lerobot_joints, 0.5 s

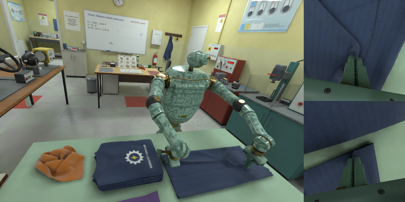R joints 92 30 -115 55 -101 106 79, 513 -291 808, -45 1 -89, -89 2 45, 2. L joints 89 12 -108 32 -103 88 83, 640 211 809, -5 0 -100, 100 -2 -5, 3. Torso joints 291. Base. Camera 1032 -621 1459, -86 30 -41, 28 95 13
{"right_j1.pos": 91.8, "right_j2.pos": 29.7, "right_j3.pos": -115.0, "right_j4.pos": 55.1, "right_j5.pos": -100.5, "right_j6.pos": 105.7, "right_j7.pos": 79.0, "right_grip.pos": 2, "left_j1.pos": 88.9, "left_j2.pos": 11.7, "left_j3.pos": -107.5, "left_j4.pos": 31.9, "left_j5.pos": -103.0, "left_j6.pos": 87.7, "left_j7.pos": 82.8, "left_grip.pos": 3, "t1.pos": 290.9, "forward.pos": 0.0, "left.pos": 0.0, "turn_left.pos": 0.0}

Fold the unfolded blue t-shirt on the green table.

{"right_j1.pos": 91.9, "right_j2.pos": 29.7, "right_j3.pos": -115.0, "right_j4.pos": 55.4, "right_j5.pos": -100.5, "right_j6.pos": 105.7, "right_j7.pos": 79.1, "right_grip.pos": 25, "left_j1.pos": 89.0, "left_j2.pos": 12.3, "left_j3.pos": -107.4, "left_j4.pos": 33.2, "left_j5.pos": -103.2, "left_j6.pos": 87.0, "left_j7.pos": 83.8, "left_grip.pos": 25, "t1.pos": 290.9, "forward.pos": -0.1, "left.pos": 0.0, "turn_left.pos": 0.0}
